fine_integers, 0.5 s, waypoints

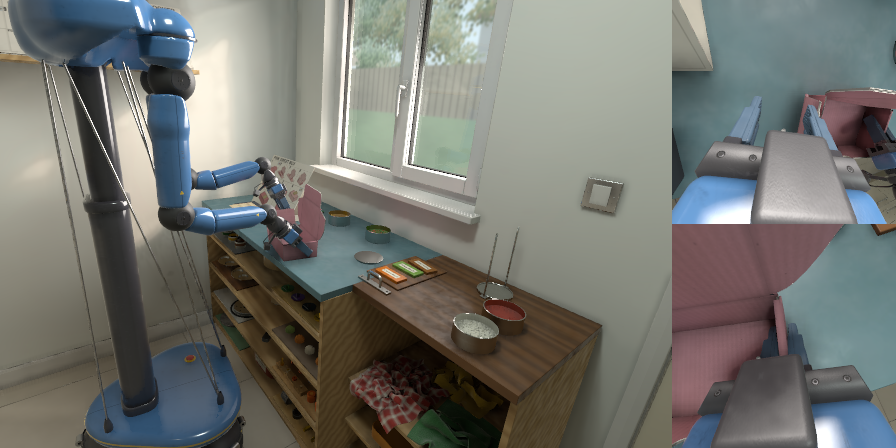R 511 -152 850, 69 -9 -72, -6 -100 6, 14. L 544 151 921, 38 -28 -88, -8 -96 27, 61. Base. Camera -39 -1307 1416, 47 81 -33, 87 -49 5
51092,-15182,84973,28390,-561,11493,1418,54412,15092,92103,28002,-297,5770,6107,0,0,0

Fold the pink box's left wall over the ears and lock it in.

51084,-15165,84431,28053,-436,11611,1010,53767,6515,91791,30214,-1183,6338,6607,6,16,6
